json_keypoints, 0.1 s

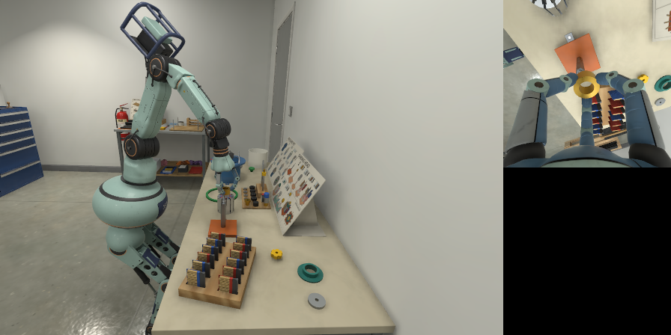R 371 -215 197, 12 4 -99, 61 -79 5, 32, tips 0 -24 146, 21 11 146, -22 12 146. Base. Camera 407 -1137 612, 7 94 -33, 100 -6 5
{"arm": {"points": [356.5, -219.9, 316.2, 355.3, -194.9, 196.0, 387.4, -236.0, 198.4], "thumb": [0.0, -24.2, 146.2], "index": [20.8, 11.0, 145.8], "middle": [-21.6, 11.8, 146.0]}, "base": [0.0, 0.0, 0.000]}

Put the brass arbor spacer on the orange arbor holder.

{"arm": {"points": [352.8, -220.4, 307.0, 354.7, -199.9, 187.4, 377.6, -229.2, 188.5], "thumb": [-1.0, -6.2, 138.2], "index": [5.5, -1.8, 137.6], "middle": [-2.5, -2.9, 135.1]}, "base": [0.0, 0.1, 0.000]}
